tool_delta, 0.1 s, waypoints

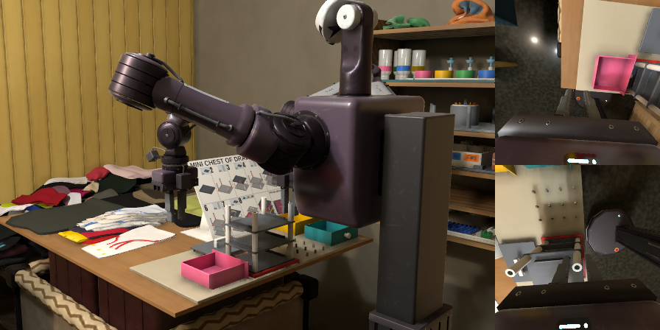R 128 385 1481, 0 100 0, 69 0 -72, 29. L -178 343 1261, 0 100 0, 72 0 70, 22. Base. Camera 554, 0 17 99, 100 0 0

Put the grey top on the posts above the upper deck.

R500499488500499501500 L500500500501500500500 B501500500
